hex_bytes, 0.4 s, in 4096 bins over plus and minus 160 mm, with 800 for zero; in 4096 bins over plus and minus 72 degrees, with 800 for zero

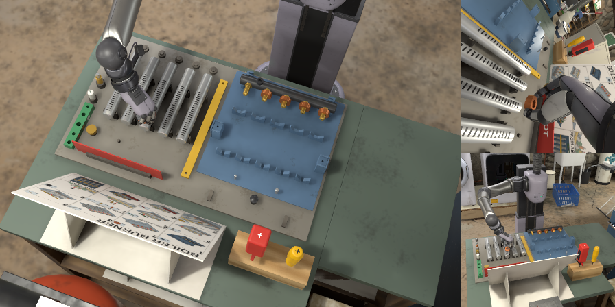R -185 1244 622, -13 99 -6, 72 5 -69, 15, tips 13 19 104, 13 55 106, 5 37 54, -9 35 48. Base. Camera 1344, 2 92 39, 100 -3 0

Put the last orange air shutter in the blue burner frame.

CC7B167EB7CEADD6B2FFF8018207E78017CC7EC80080080080080C7F7800800800
